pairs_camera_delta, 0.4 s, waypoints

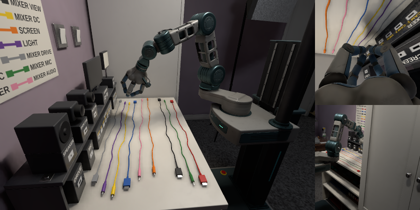R -154 -70 875, -45 69 56, -88 -46 -14, 17, tips 0 -18 158, 18 0 158, 0 18 158, -18 0 158. Base. Camera 430, 1 -92 -40

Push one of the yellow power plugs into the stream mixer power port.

position x=-17 y=-11 z=+87 rotation rx=+3.1 ry=+25.2 rz=+2.7 grip=-1 thumb thumb_x=+0 thumb_y=+0 thumb_z=+0 index index_x=+0 index_y=+0 index_z=+0 middle middle_x=+0 middle_y=+0 middle_z=+0 ring ring_x=+0 ring_y=+0 ring_z=+0 | base forward=+0 left=+0 turn_left=+0.0
